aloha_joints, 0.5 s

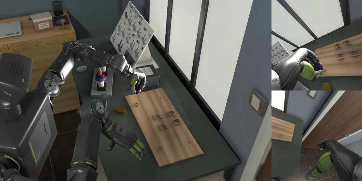R joints 106 19 -76 111 -106 103 -92, 426 -1 281, 0 0 -100, 100 0 0, 96, tips 15 -12 123, 21 106 124, 4 106 125, -13 107 122, -28 104 102. L joints 53 89 -43 121 58 -92 78, 402 472 171, 0 0 -100, -65 -76 0, 28, tips 15 -25 124, 21 -67 125, 4 -69 126, -13 -62 122, -28 -65 109. Torso joints 422. Base. Camera 565 -705 1183, -11 75 -65, 99 15 0
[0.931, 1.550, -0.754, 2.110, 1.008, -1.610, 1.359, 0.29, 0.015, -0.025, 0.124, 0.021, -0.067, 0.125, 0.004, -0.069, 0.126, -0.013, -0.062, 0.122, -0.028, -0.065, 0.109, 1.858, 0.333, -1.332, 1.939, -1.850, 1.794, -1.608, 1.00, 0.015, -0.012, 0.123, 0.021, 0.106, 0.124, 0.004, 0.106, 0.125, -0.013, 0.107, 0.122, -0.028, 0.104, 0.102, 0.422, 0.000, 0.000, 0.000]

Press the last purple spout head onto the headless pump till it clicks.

[1.013, 2.018, -0.924, 2.190, 1.214, -1.357, 1.318, 0.14, 0.016, -0.038, 0.121, 0.021, -0.061, 0.124, 0.004, -0.063, 0.124, -0.013, -0.063, 0.122, -0.028, -0.065, 0.109, 1.856, 0.334, -1.334, 1.939, -1.853, 1.792, -1.609, 1.00, 0.015, -0.012, 0.123, 0.021, 0.106, 0.124, 0.004, 0.106, 0.125, -0.013, 0.107, 0.122, -0.028, 0.104, 0.102, 0.422, 0.000, 0.000, 0.000]
